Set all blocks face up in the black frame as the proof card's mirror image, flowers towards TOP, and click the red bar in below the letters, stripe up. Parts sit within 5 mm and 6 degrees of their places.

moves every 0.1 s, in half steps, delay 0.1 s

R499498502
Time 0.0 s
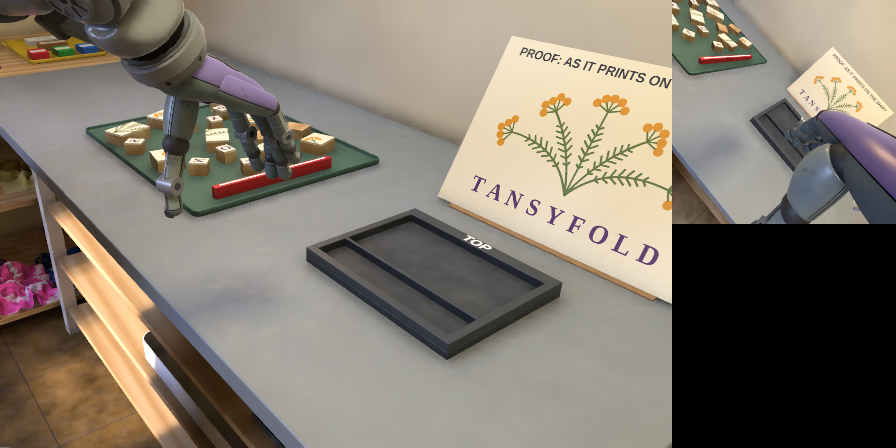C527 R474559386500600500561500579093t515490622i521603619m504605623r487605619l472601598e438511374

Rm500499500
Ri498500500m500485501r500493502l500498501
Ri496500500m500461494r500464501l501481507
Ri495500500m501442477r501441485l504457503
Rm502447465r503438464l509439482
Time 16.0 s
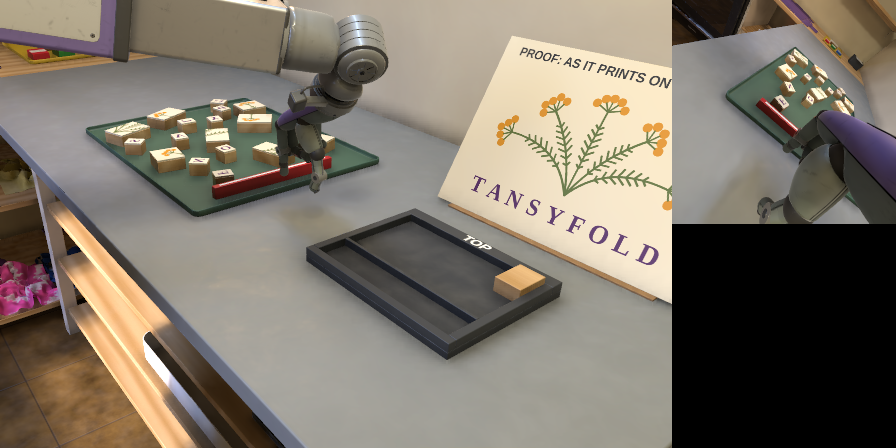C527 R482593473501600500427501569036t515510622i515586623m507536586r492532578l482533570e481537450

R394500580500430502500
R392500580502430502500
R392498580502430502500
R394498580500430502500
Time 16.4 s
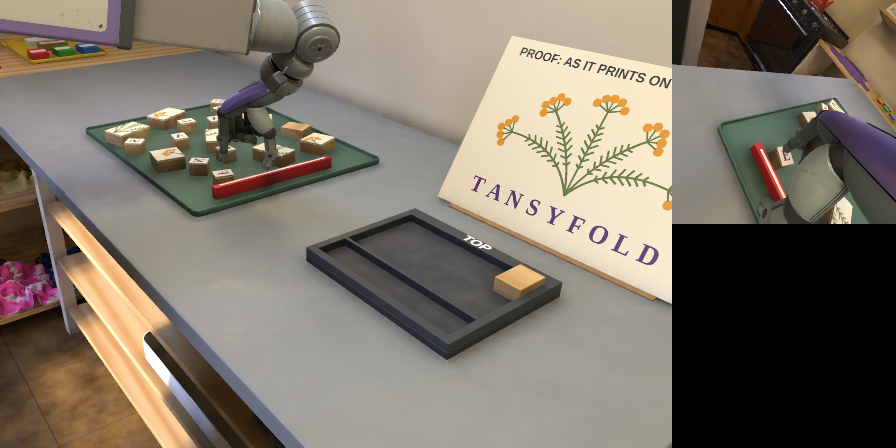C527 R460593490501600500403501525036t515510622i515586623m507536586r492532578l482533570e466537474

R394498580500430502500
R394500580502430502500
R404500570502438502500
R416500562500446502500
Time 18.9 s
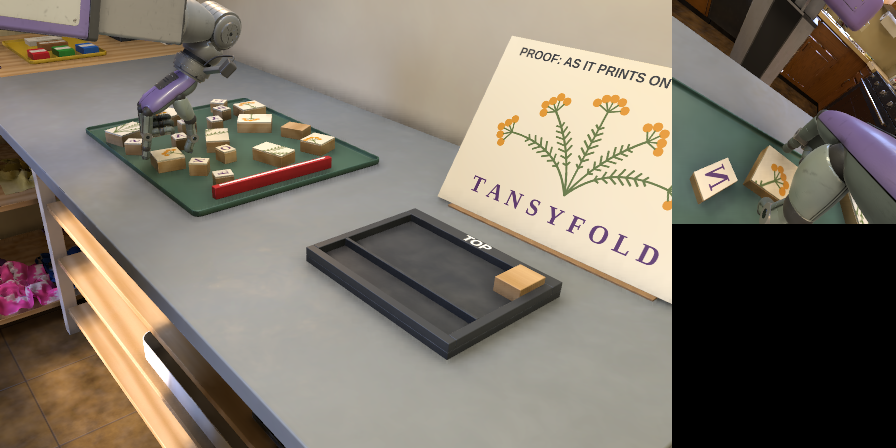C527 R428602515500600500413500452035t515510622i515584623m507536586r492532578l482533570e435545512

Rt500510500
Rt500508500i500494500
Rt500498500
Rt500502499i500490500m500499497r500499496l501499498
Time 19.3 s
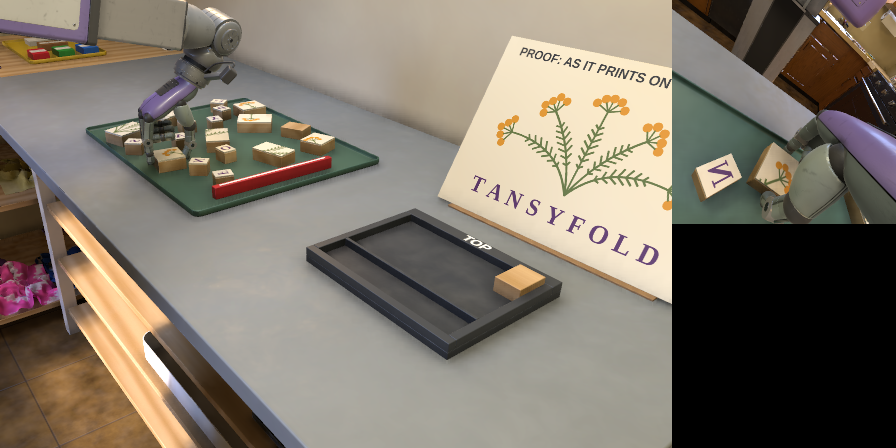C527 R428603515500600500413500452025t515517622i515578623m507536586r492532578l482533570e435546512

Rt501507498i501486499m500498496l501499496
Rt501510498i501489499m500498496r500499496l502499496
Rt501516497i501487498m500498496r500499496l502500496
R500496498m500498496r500499496l502500496
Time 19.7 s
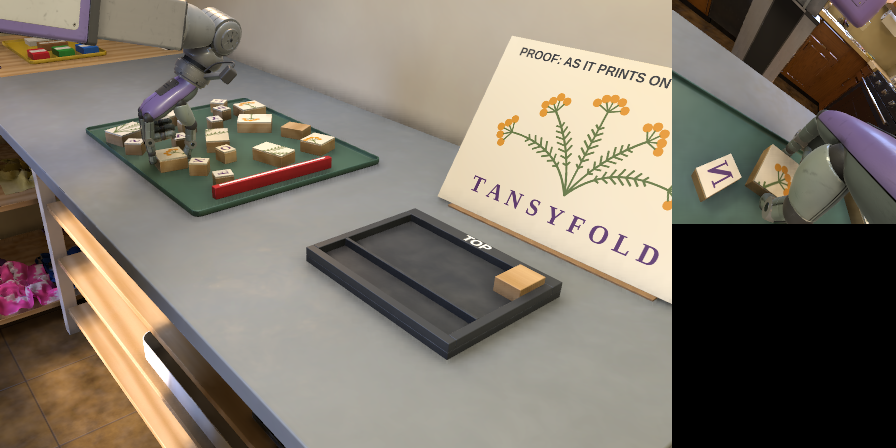C527 R428603515500600500413500452025t515515622i515575623m507534583r492531575l483532566e435546512

R500490498m500499496r500499496l501499496
R500480498t501513498i502486498m500499496r500499496l501499496
R501472496m500499496r500499496l500499496
R504464493500502500500m500499496r500499496
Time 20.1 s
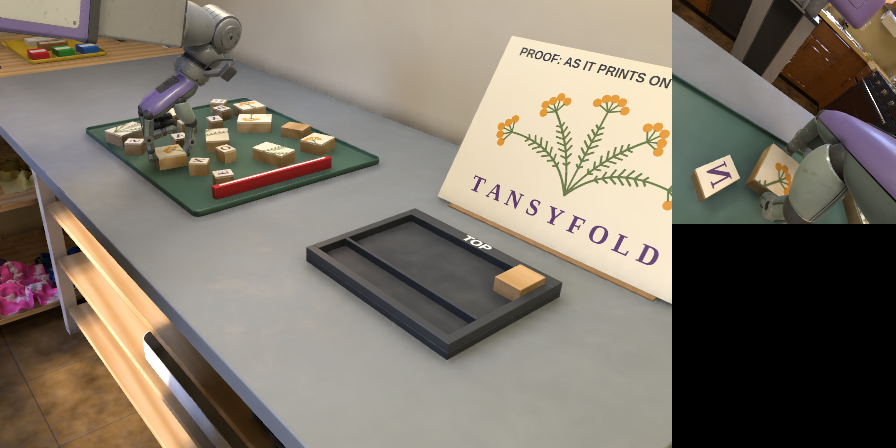C527 R428601515500600500413500452023t515516622i515575623m507533578r492530570l484531561e435543512

R511460488500508500500m500499496r500499496l500500497
R527464479500518500500m500499496r500499496
R546470464500530502500
R565474450500546502500m500500497r500500497l501501499
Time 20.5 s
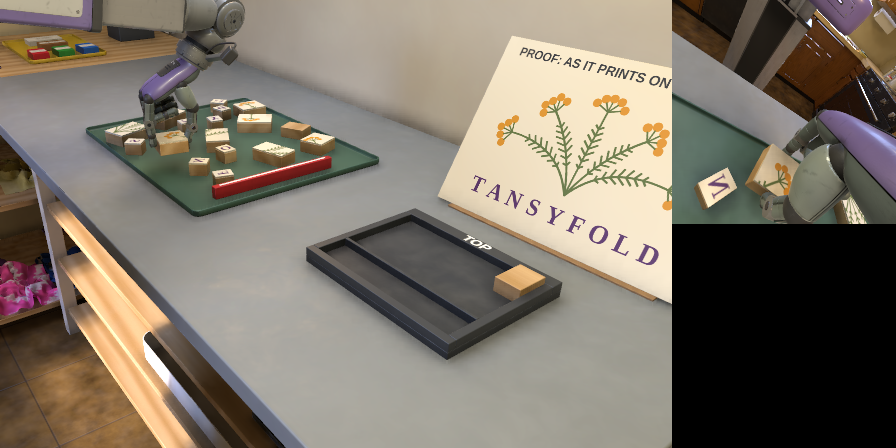C527 R431593512500600500408500460023t515515622i516575623m507531573r492528566l483530558e441537506

R582476437500558500500
R592486429500564500500
R597494424500568500500
R599500426500568498500
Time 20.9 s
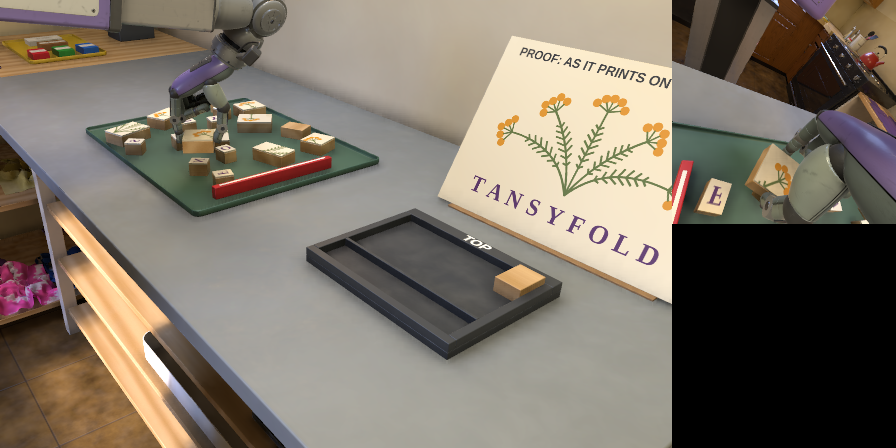C527 R449590499499600500400499501023t515515622i516575623m507532571r492528565l484531556e459535485

R599500424498570498500
R599498424498570498500
R597498424500570498500
R599500424500570498500
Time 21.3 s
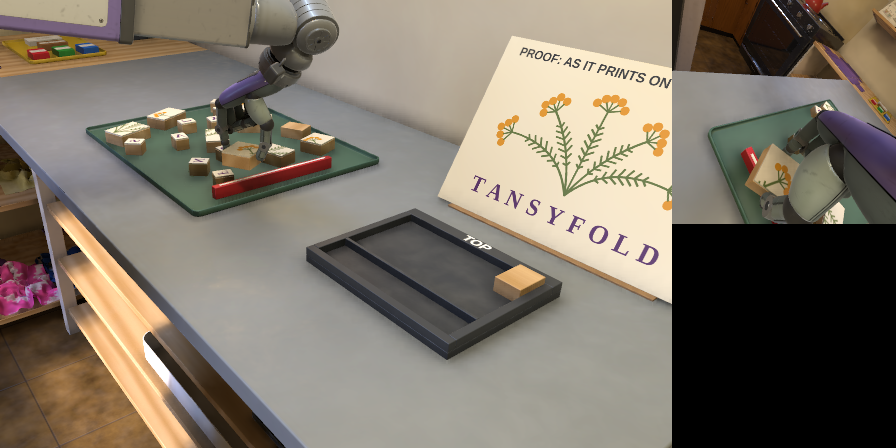C527 R470590484499600500413500550023t515515622i516575623m507532571r492528565l484531556e475535460

R599500424500570500500
R599500424498570498500
R599498424498570498500
R599498426498570498500
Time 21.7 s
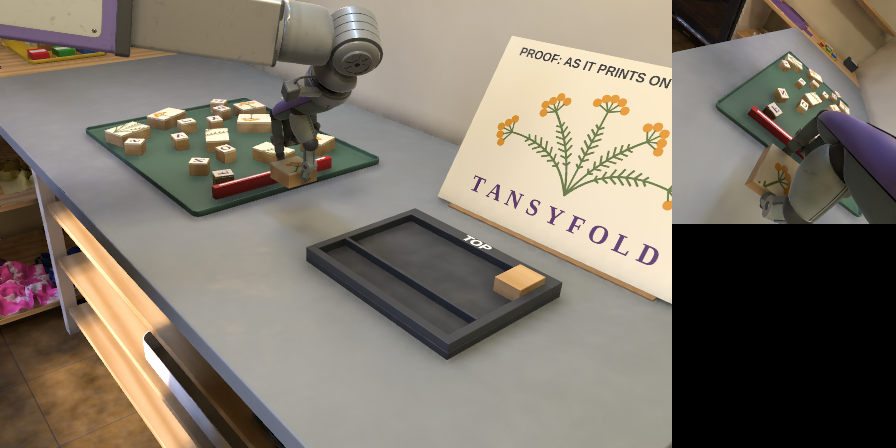C527 R490590468499600500448499585023t515515622i516575623m507532571r492528565l484531556e485535438

R601498427498570498500
R599500426498570498500
R599500424498570498500
R599498426498570498500
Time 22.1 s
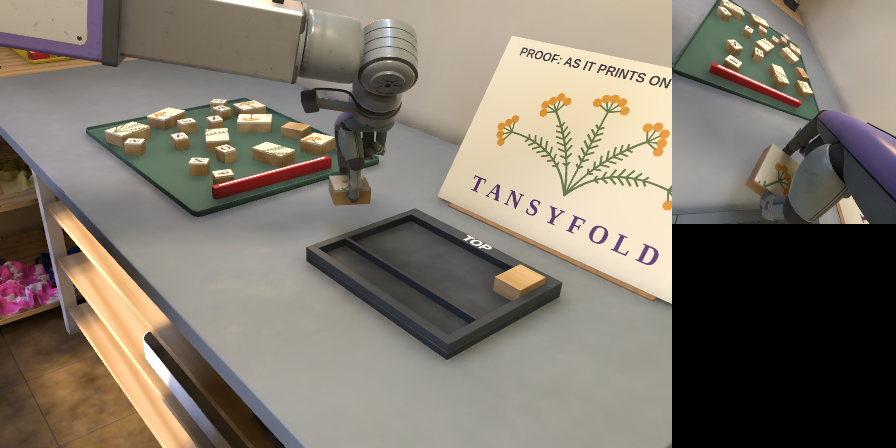C527 R511590452499600500496500600023t515515622i516575623m507532571r492528565l484531556e493536421

R598498428498570498500
R598498428499570496500
R598498428499570496500
R591498435498564498500
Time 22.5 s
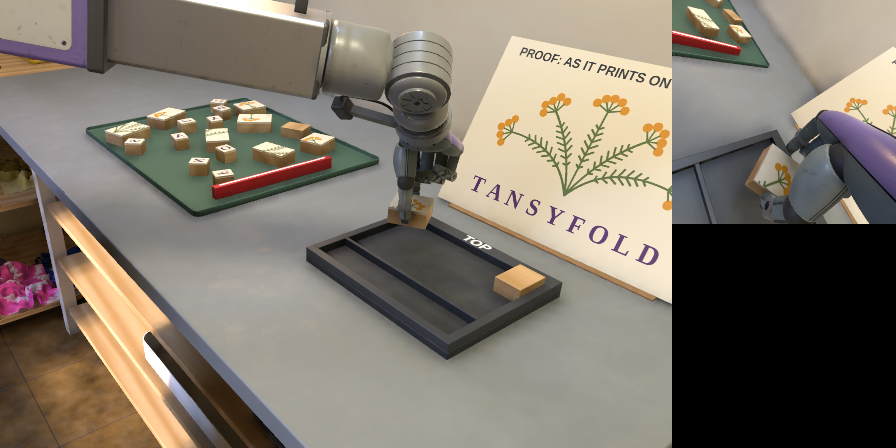C527 R532590437499600501545500589023t515515622i516575623m507532571r492528565l484531556e499536410

R579500443498556498500
R557508459496542497500
R543516470496532497500
R526516483498520498500
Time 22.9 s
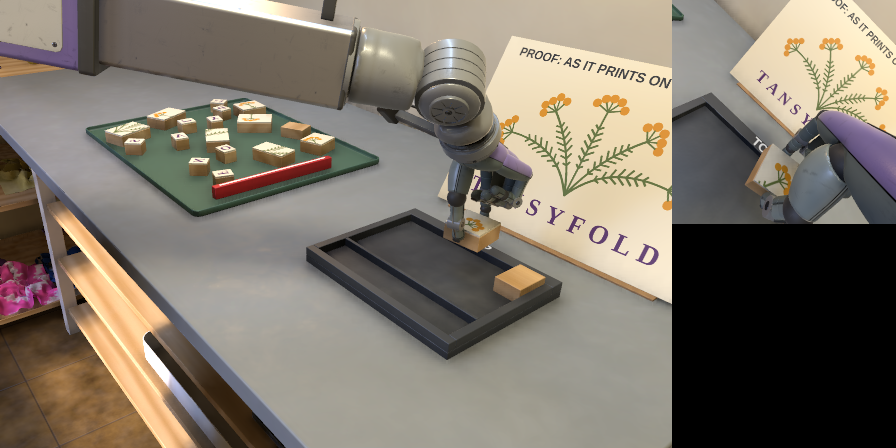C527 R547591426499600500574501567023t515515622i516575623m507532571r492528565l484531556e505537406

R517514489498512498500
hold
hold
hold
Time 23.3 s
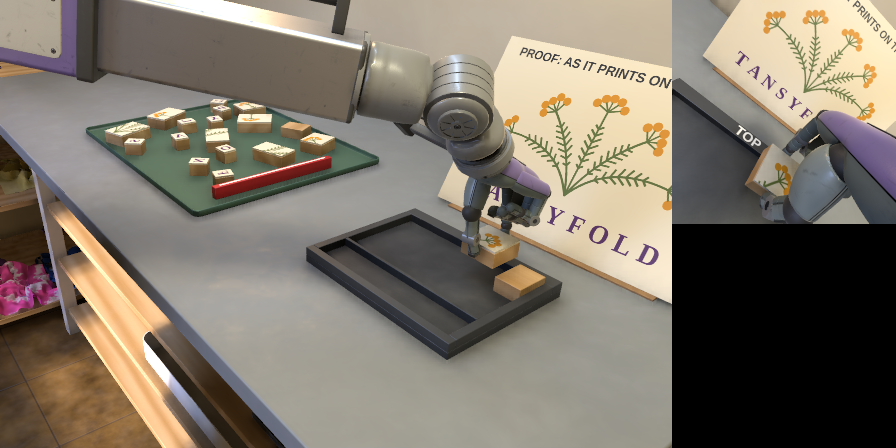C527 R550594424499600500579500561023t515515622i516575623m507532571r492528565l484531556e506539405

hold
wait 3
R498498502
hold
hold
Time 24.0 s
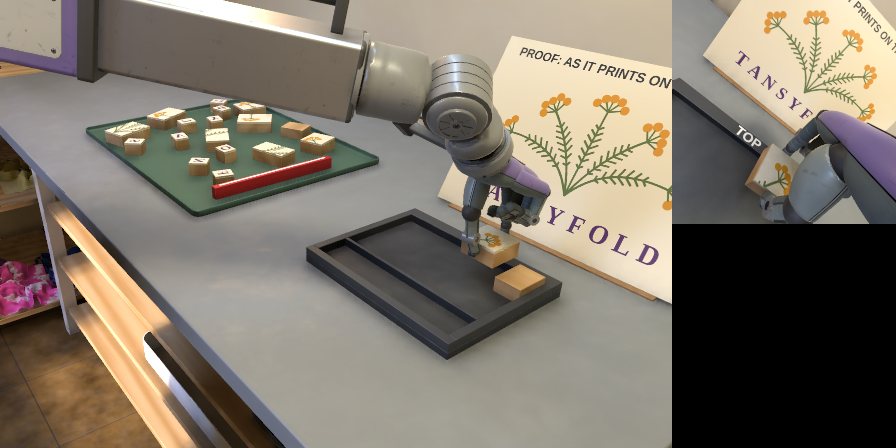C527 R550594424500600500579500561023t515515622i516575623m507532571r492528565l484531556e506539406

R498498500
hold
R498502500502500500500
R500510500
R502520500502500500500
R500526500
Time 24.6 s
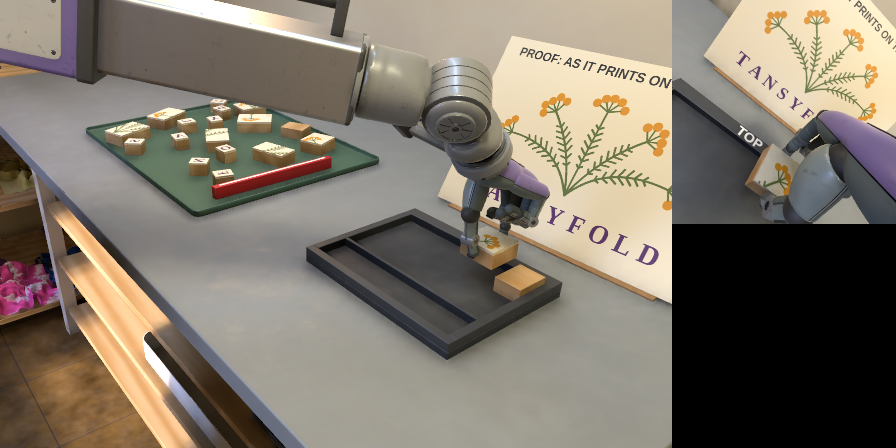C527 R550595424499600501579500561023t515515622i516575623m507532571r492528565l484531556e506541405

R498526500
R500518500
R502510498
R506504499
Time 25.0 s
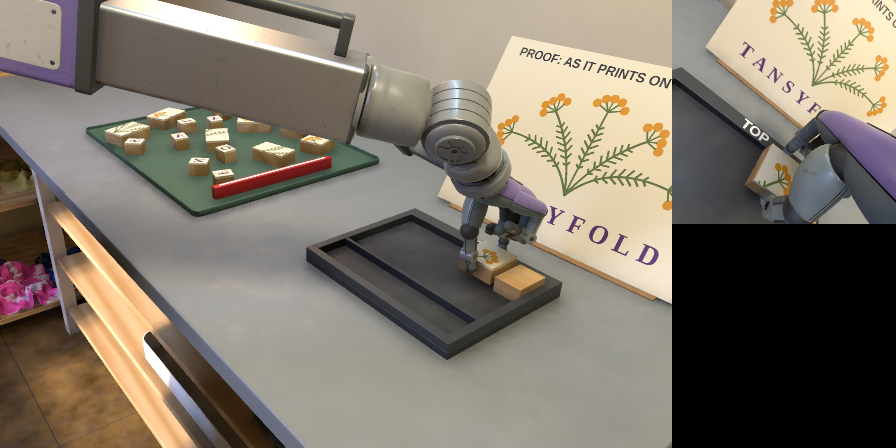C527 R550600424499600501579500561023t515515622i516575623m507532571r492528565l484531556e507545405

R506502499t500507499i500493499
R506500501t500501500i500501500r500500499
Rt499500500r500500499
Rt499500500r499500500
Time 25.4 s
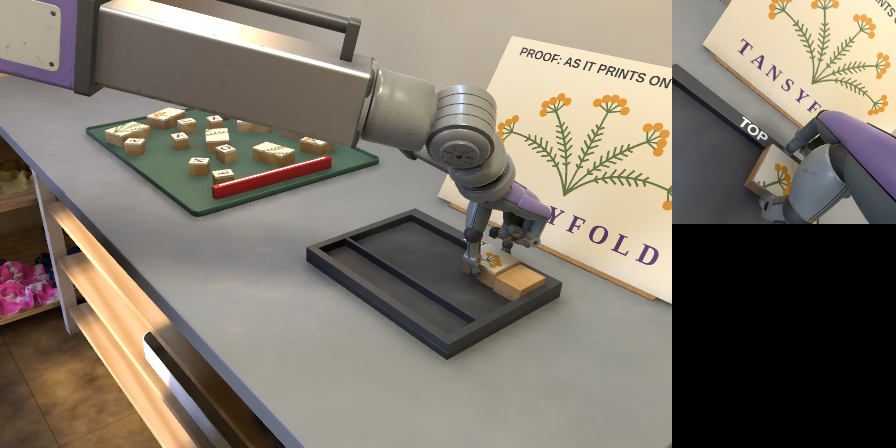C527 R552601424499600501579500561024t516514622i516575623m507532571r493528565l484531556e508545405

Rt500500499i500501500r499500500
Rt500499499i500502500r500500499
Rt500496499i500507500m500500501r500500501l500500501
Rt499495500i500511500m500502508r500500504l499500502
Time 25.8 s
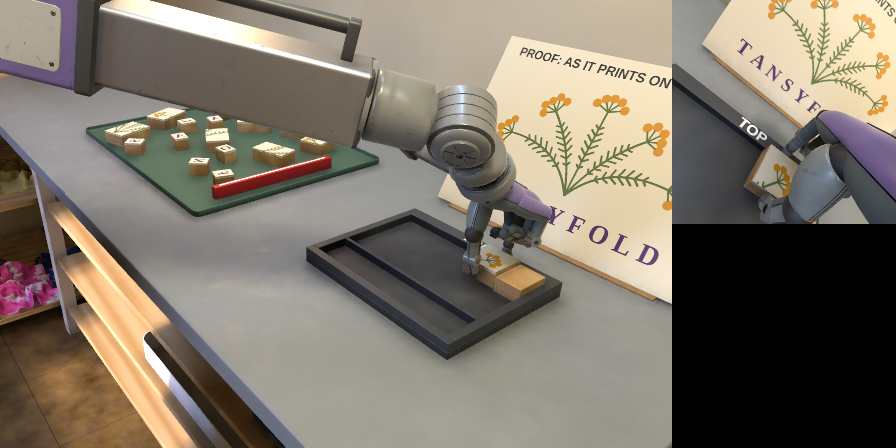C527 R552601424499600501579500561027t516512622i516576623m507532571r492528565l484531556e508545405

Ri500512499m500502509r499502509l499500506
Rt499499500i499509499m500502509l499501510
R498494500t500501500m499503509r499502508l500501508
R498486500t500502500i500499500l500501507
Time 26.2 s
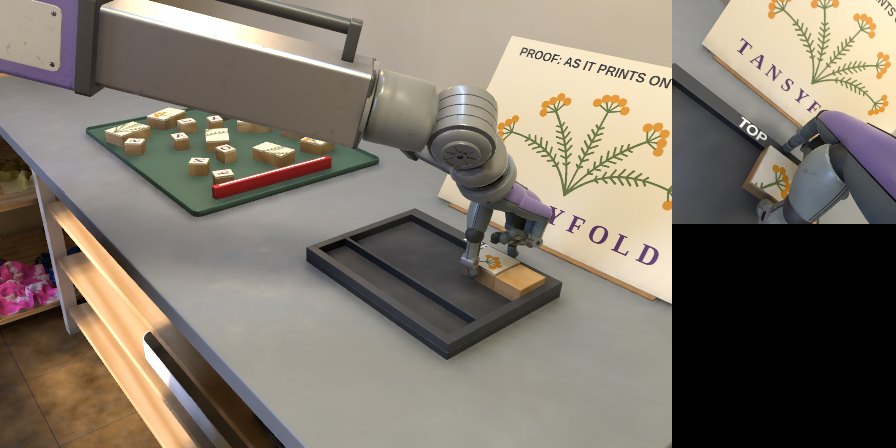C527 R552601424499600501579500561038t515508622i515589622m507534580r491530573l482531564e508545405

R497476504i500496501m499502505r500501503l500501503
R492470509500498500500l500500504
R483466525500492500500l500500502
R470468549500486500500
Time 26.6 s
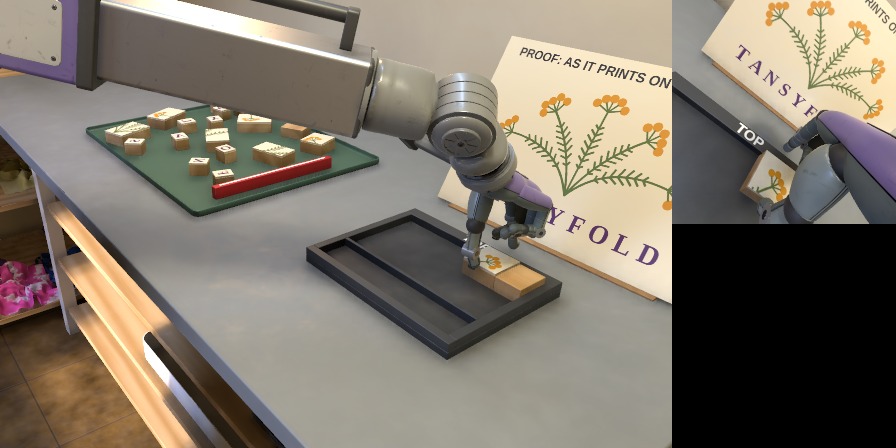C527 R551596425499600501578500562036t515510622i515586623m506536586r491531578l482532569e507541407

R457476573500482500500l500500501
R447488589500476500500
R441496600502472500500
R435498609502470500500
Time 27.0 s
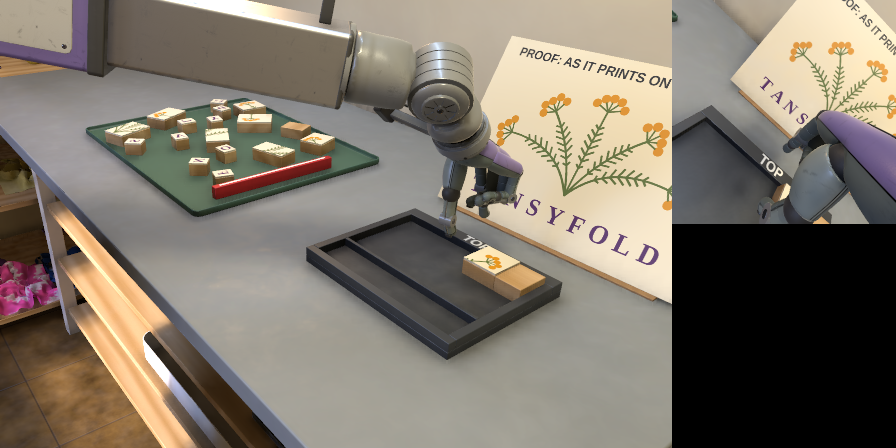C527 R542593441500600500568500573036t515510622i515586623m506536586r491531578l482532570e500538419

R432498615500470500500
R432498615500470500500
R432498615502470500500
R432498615502470500500
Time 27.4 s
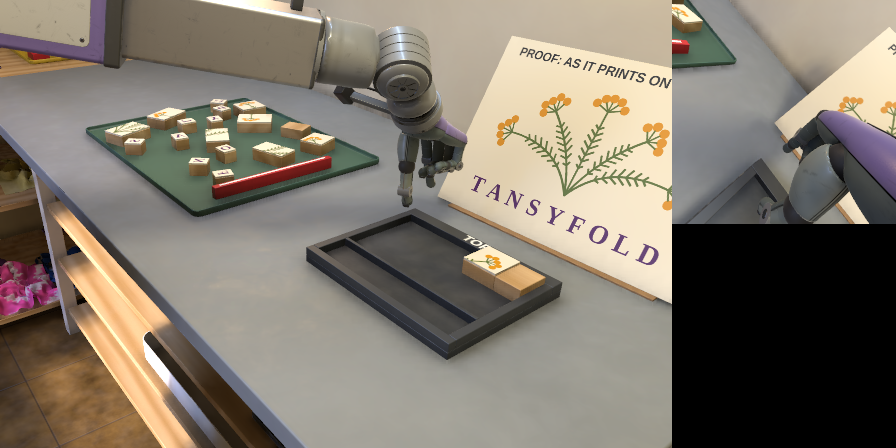C527 R528592465500600500551500586036t515510622i515586623m506536586r491531578l482532570e492538437

R432500613502470500500
R432500613502470500500
R432498615502468502500
R432498615500468502500
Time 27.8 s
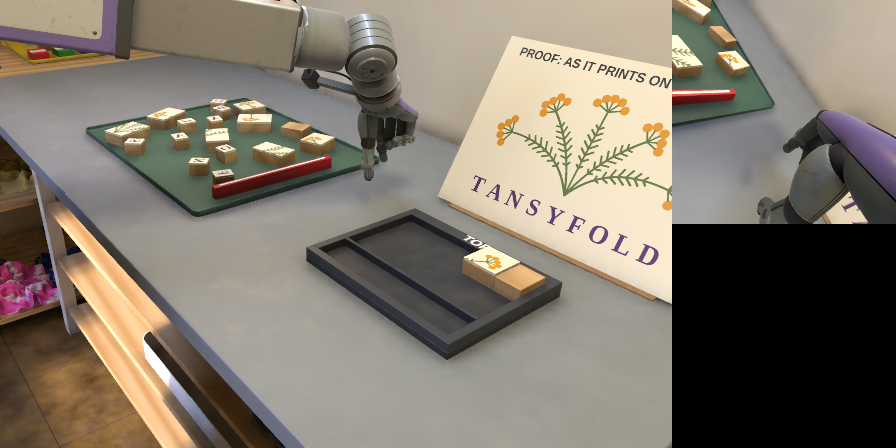C527 R514593489500600500532500595036t515510622i515586623m506536586r491531578l482532570e485538456

R432498613500470500500
R435498611502470500500
R434498613502470500500
R432498613502470500500
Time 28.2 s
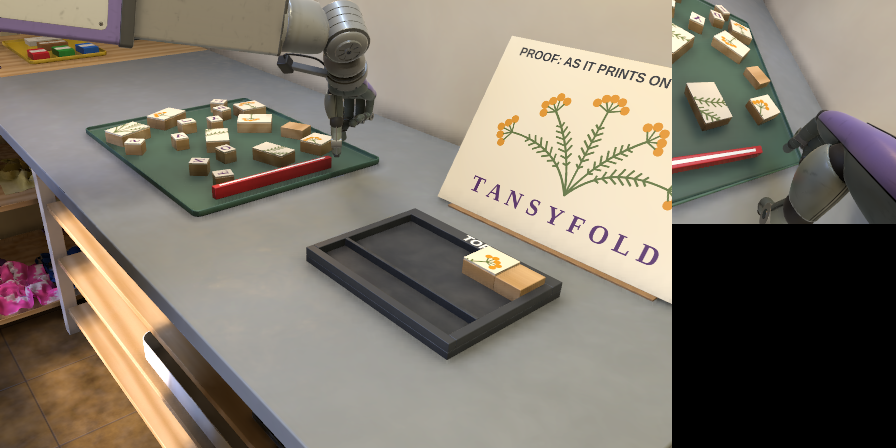C527 R500592513500600500510500600036t515510622i515586623m506536586r491531578l482532570e478537476

R432498613502470500500
R434498613502470500500
R434498613502470500500
R432496613502470500500
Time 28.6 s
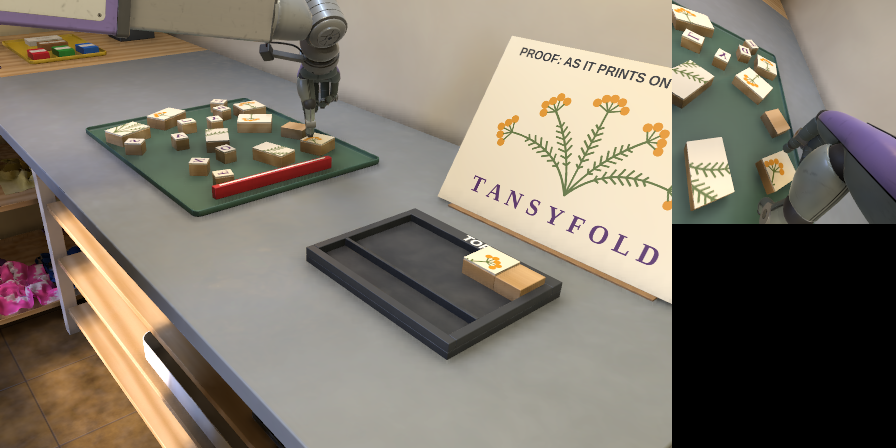C527 R486592536500600500488500599036t515510622i515586623m506536586r491531578l482532570e472538498

R432496613502470500500
R434496613502470500500
R435498611502470500500
R434498613502470502500
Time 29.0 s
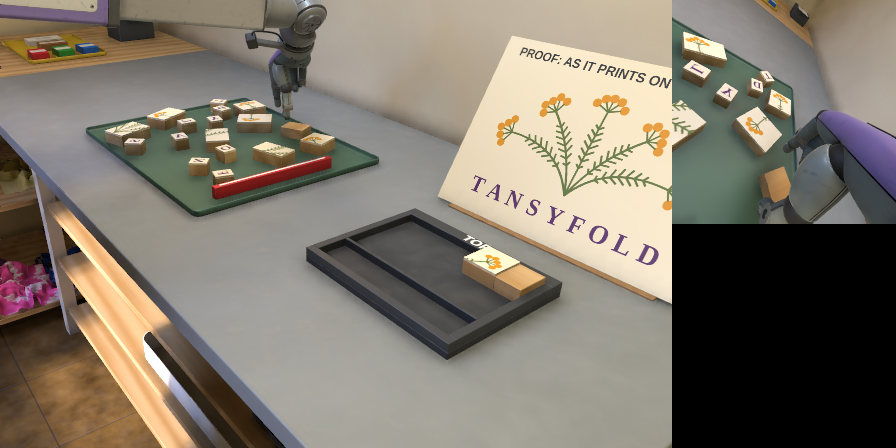C527 R472592560500600500467500594036t515510622i515586623m506536586r491531578l482532570e466538521

R438498606502472500500
R444500597502474500500
R454506576502480500500
R466514556502484500500
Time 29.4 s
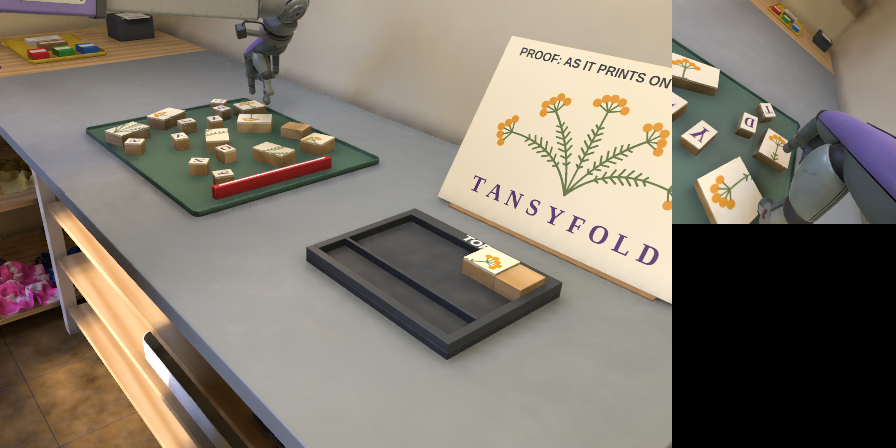C527 R460593582500600500449500586036t515510622i515586623m506536586r491531578l482532570e461539543

R476516536502490500500
R485514522500494500500
R492508511
R497502504502498500500
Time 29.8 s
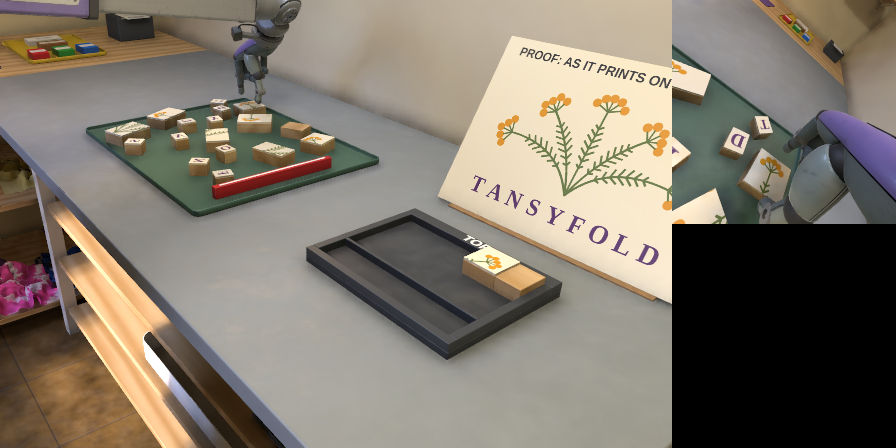C527 R455596590500600500443500582036t515510622i515586623m506536586r491531578l482532570e459542549

hold
R501498496
hold
hold
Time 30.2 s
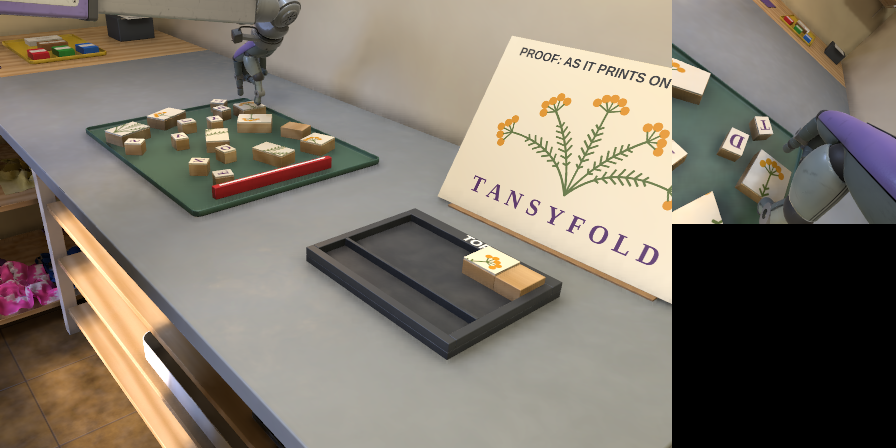C527 R455597590500600500442500582036t515510622i515586623m506536586r491531578l482532570e459542549

hold
R501496496
hold
R501496496
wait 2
R500504498
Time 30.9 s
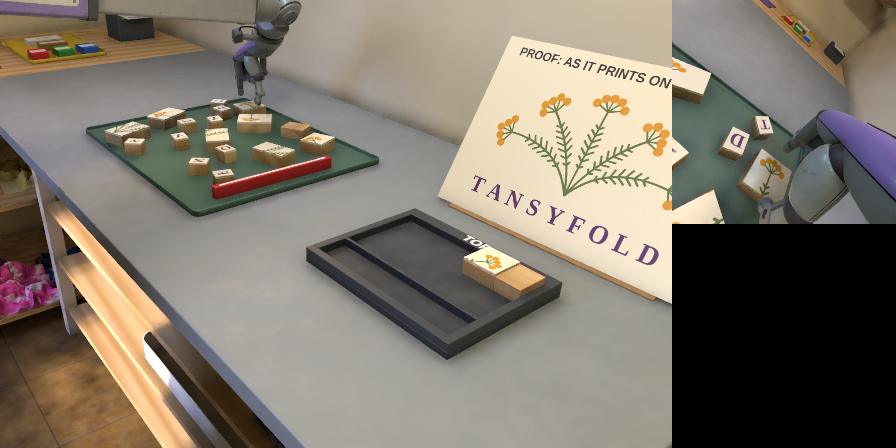C527 R455597590500600500442500582036t515510622i515586623m506536586r491531578l482532570e459542549

R501514496
R499520496498502500500
R498522498i500498500
R498518498500500500500t500504500i500494500
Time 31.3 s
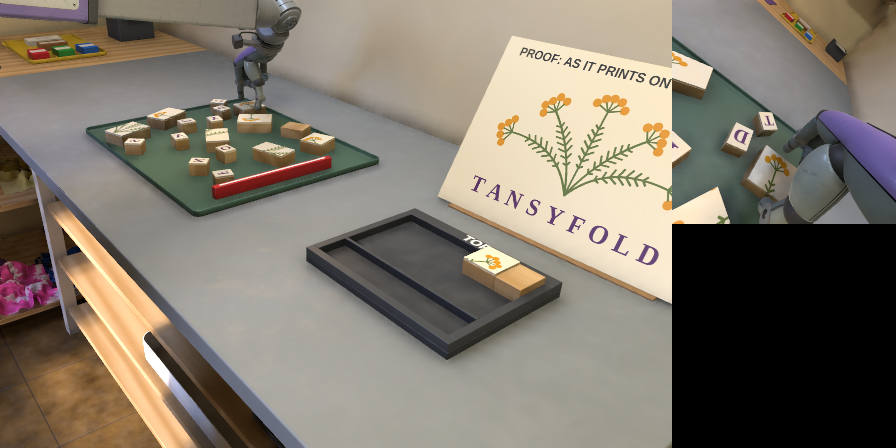C527 R455601590500600499443500582035t515510622i515585623m506536586r491531578l482532570e459545549

R500512498t500507500i500491500
Rt500510500
Rt500508500i500494500
Rt500498500
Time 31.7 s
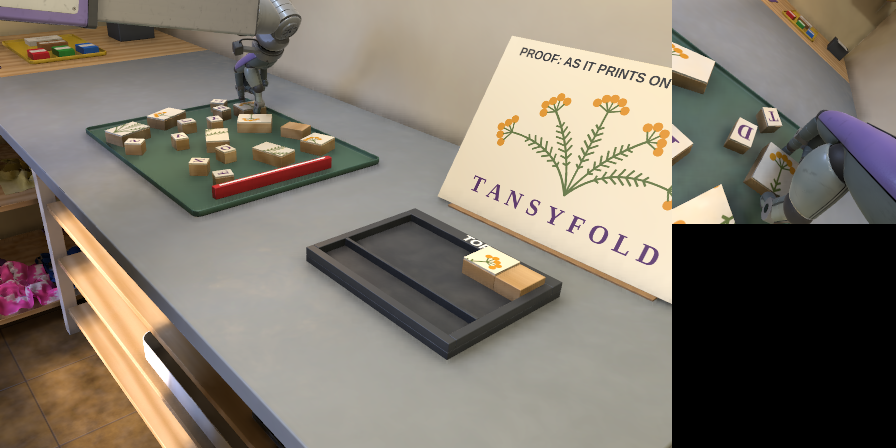C527 R455603590500600500443500582025t515517622i515578623m506536586r491531578l482532570e459547549

Rt501501500i501491500m501499498r500499497l501500499
Rt501506498i501487499m501498496r500499496l501499496
Rt501510498l502499496
Rt501514498i501488499m500498496r500499496l502499496
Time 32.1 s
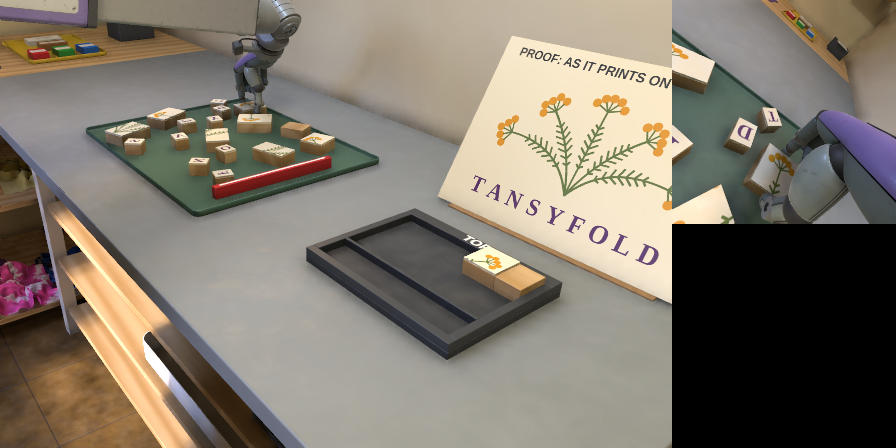C527 R455603590500600500443500582025t515515622i516575623m507534583r492531575l483531566e459547549

Ri501488499m500498496r500499496l502500496
R498490498m500498496r500499496l501499496
R498480498t500513498m500499496r500499496l501499496
R501470496m500499496r500499496l500500497
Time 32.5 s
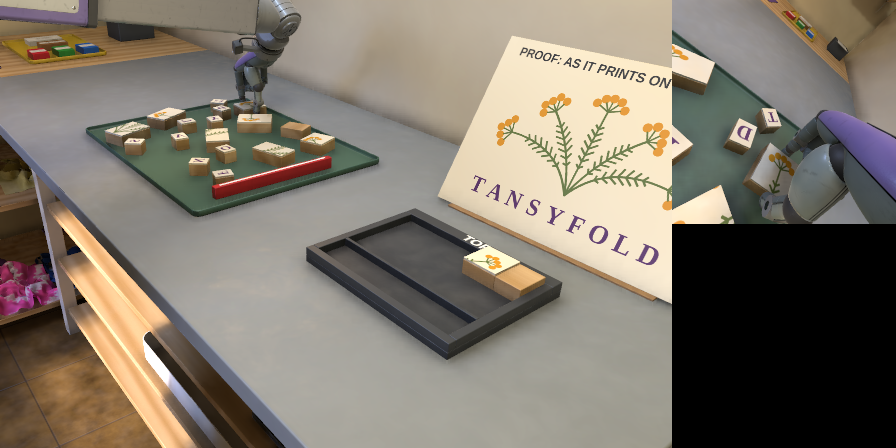C527 R455601590500600500443500582023t515515622i516575623m507532579r492529571l484530562e459546549

R504462491500502500500i501487498m500499496r500499496
R508460483500504500500m500499496r500499496l500500498
R517462467500508500500m500500496r500499496l500500498
R529468447500514500500
